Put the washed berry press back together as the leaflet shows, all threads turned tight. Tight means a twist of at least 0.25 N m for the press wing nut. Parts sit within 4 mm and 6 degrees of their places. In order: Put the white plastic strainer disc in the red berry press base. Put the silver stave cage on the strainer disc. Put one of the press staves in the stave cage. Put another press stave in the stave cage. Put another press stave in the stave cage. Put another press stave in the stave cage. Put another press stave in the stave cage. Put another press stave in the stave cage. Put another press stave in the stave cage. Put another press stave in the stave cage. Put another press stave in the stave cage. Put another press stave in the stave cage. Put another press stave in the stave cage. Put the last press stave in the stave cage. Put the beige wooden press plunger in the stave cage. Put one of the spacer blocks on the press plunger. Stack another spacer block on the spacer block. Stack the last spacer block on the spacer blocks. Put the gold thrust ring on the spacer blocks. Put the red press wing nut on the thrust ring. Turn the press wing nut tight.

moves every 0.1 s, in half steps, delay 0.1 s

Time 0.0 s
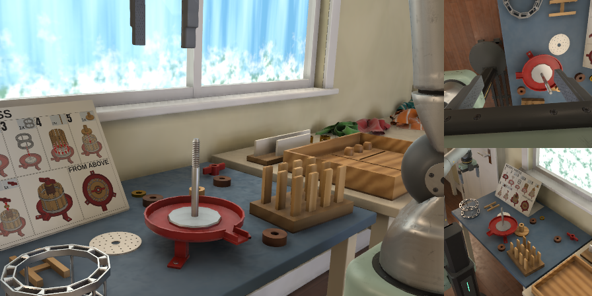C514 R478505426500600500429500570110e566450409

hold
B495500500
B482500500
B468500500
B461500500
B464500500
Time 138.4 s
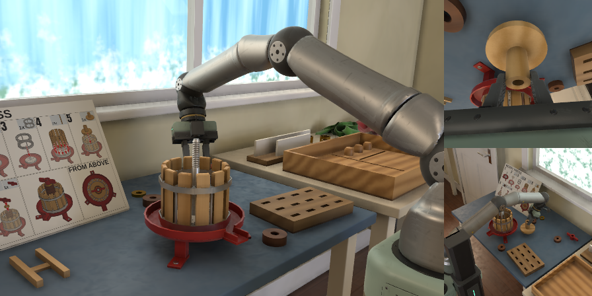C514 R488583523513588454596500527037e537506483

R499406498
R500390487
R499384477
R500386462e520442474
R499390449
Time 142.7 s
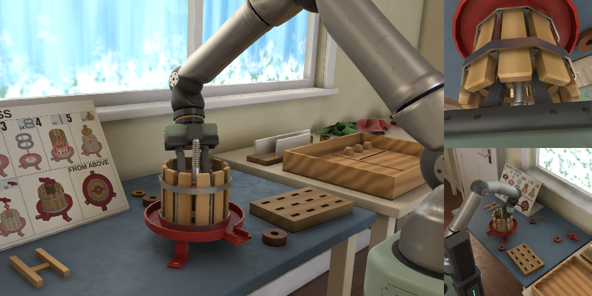C514 R489577477513588455596500527037e542476459

hold
hold
R500498500
R500488500503500500500
R498470501504498502500
R498442504507492502500
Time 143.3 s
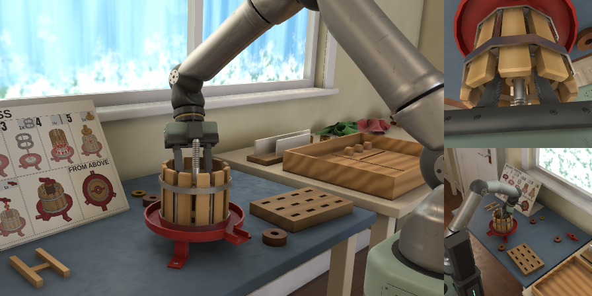C514 R489575477513589456596500528049e543475459

R496418511511486504500
R486410530518480506500
R473426556522476508530
R460478577520474509500
R451528589519476510500
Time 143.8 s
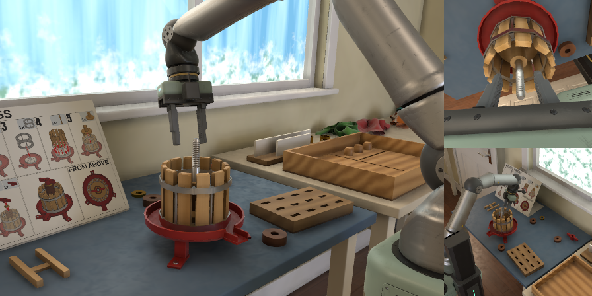C514 R484555486513595472590501544063e547469453

R451562592516480507500
R453574588515484509500
R453582582513484510500
R456584579512484508500e465576549
R457586577512484508500
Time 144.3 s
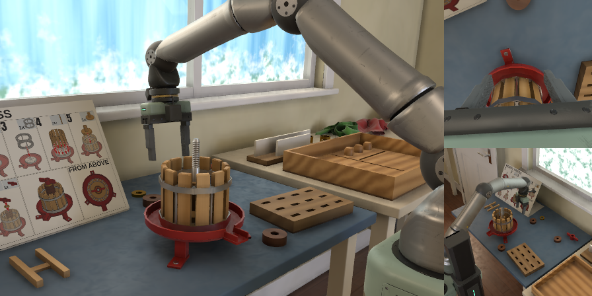C514 R471573510509599488580500559079e535485463

R458588575513484510500
R459590570512486511500
R464584563510486510500
R474566547509490508500
R484544528505494506500
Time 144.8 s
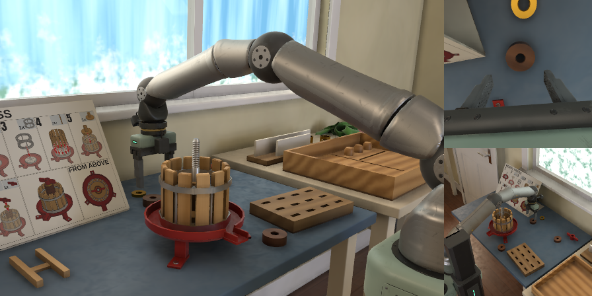C514 R460595529502600498571500570079e526509474

R491522515
hold
R499500498501500502500
hold
hold
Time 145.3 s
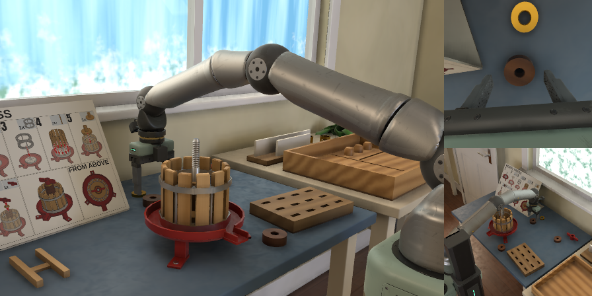C514 R458599531500600500570500571079e525515476

R501504502
R501518502
R504532502
R503532500
R503526500
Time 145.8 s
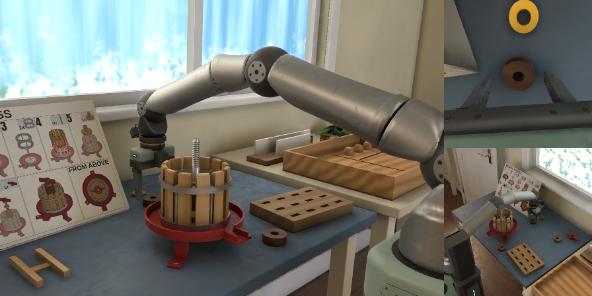C514 R459604531500600500570500571079e525516477

R500516500
R500506500500498500460
R500500500500498500460
R500500500500500500460
hold
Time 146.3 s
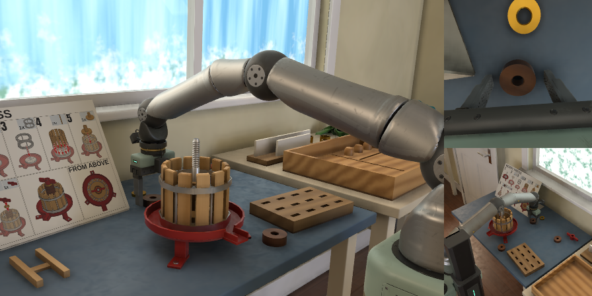C514 R459607532500600500569500572079e525518477

R500500500500500500460
R500500500500500500460
R500498500500500500490
R502488496500500500490
R505476491500500500490
R513456474500496500500
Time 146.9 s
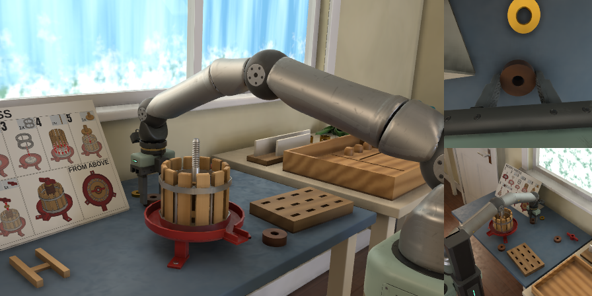C514 R459606531500600500570500572052e525517477

R523438458500494500500
R528416446500494500500
R533406442499492498500
R533400442499490498500
R531396443499492498500
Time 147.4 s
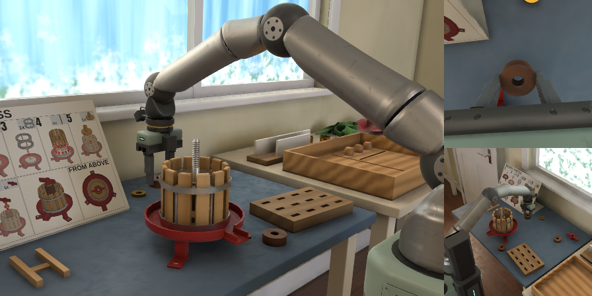C514 R465587520499600500566500575052e532493469

R530396445499492498500e548422458
R528396446499492498500e550432460
R529392450499492498500
R528394449499490498500
R533404439499490498500
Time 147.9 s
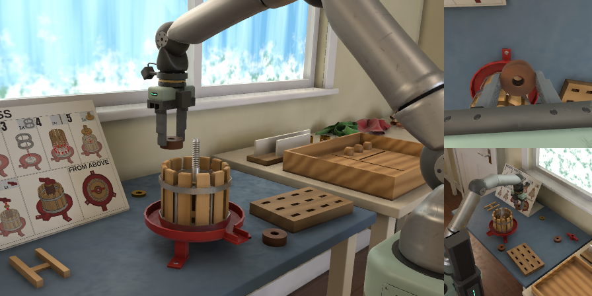C514 R474558505500600500559500580052e545472456

R540422426500490500500
R546462414500488500500
R549502411499488498500
R538522430499492498500
R525522454499496498500
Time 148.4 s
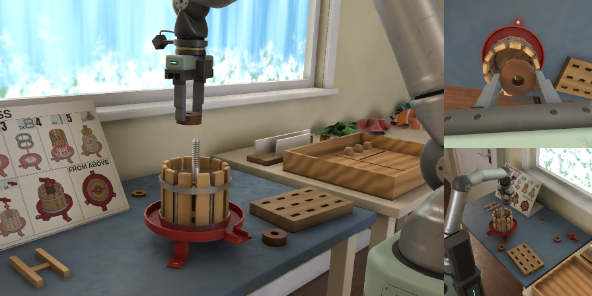C514 R486543484500600500551500586052e561458441

R510514481
hold
R500500500
hold
hold
R499512498
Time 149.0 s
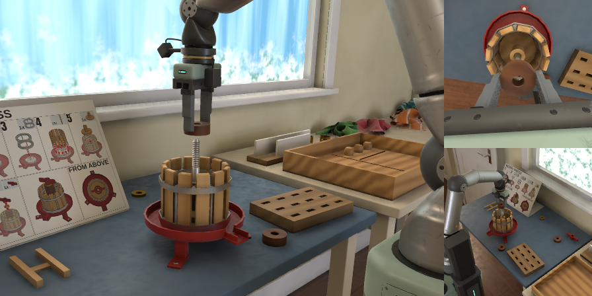C514 R489546478500600500549500587052e563456438

R496528498501500502500
R497544500
R500558500
R500578500
R500588500e472520528
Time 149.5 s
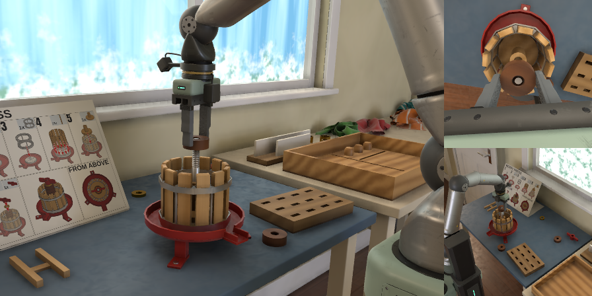C514 R489556478500600500549500587052e561458439

R500572500
R498546501
R499522498
hold
hold
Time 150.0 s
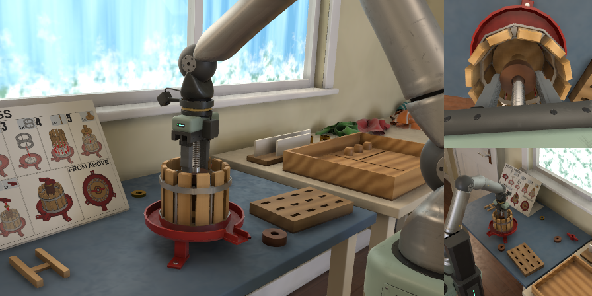C514 R489572478500600500549500587052e555461444

R500502500500500500512
hold
hold
hold
R500498500
R502488499
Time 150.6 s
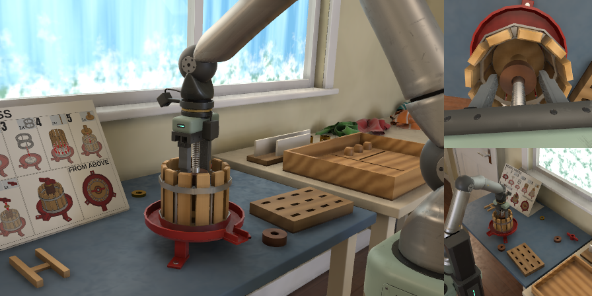C514 R489572478499600500549500587064e555461444

R508474494499500498500
R519450485497502497500
R532428476496506493500
R547410469495508491500
R558410470494510489514
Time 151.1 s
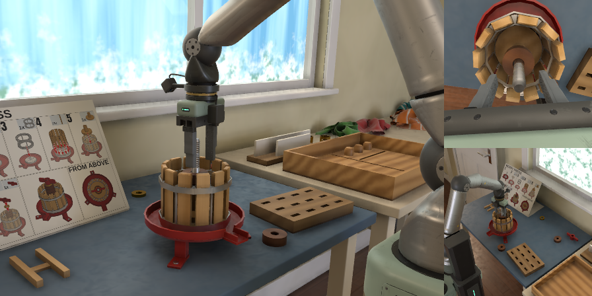C514 R493562474502600499551500586064e561457439

R584442486491512486500
R602484505487512485500
R600530524489510486500
R589566536493510488500
R573590536493510488500
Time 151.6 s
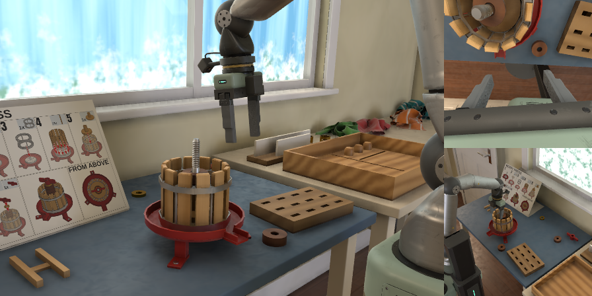C514 R516552473513599490559500581078e574452433

R561598530492508491500
R546606525492508491500e462528564
R535612518492510491500
R520614509494508492500
R508608501495508494500
